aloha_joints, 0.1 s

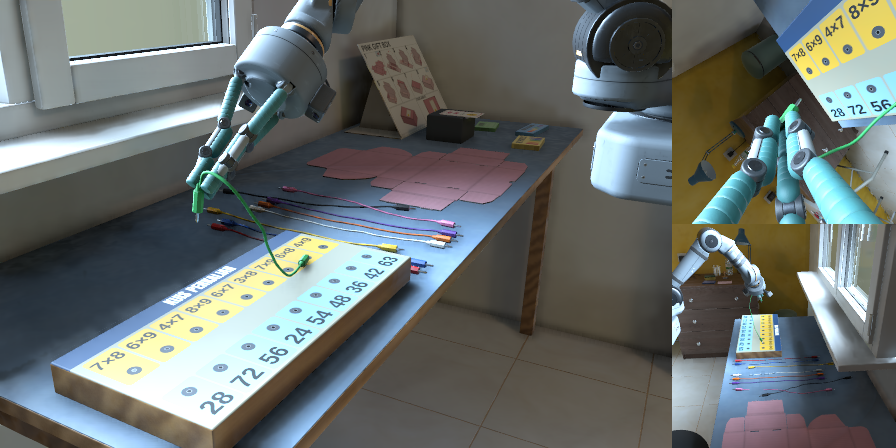R joints -58 37 37 106 70 50 117, 521 489 219, 11 76 -64, 10 -65 -75, 8. Torso joints 726. Camera 58 1030 430, 45 -82 -35, -88 -48 0
[-1.013, 0.651, 0.640, 1.855, 1.216, 0.866, 2.042, 0.06, 0.726]

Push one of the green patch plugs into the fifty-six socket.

[-1.186, 0.792, 0.720, 2.003, 1.555, 0.840, 1.854, 0.00, 0.726]
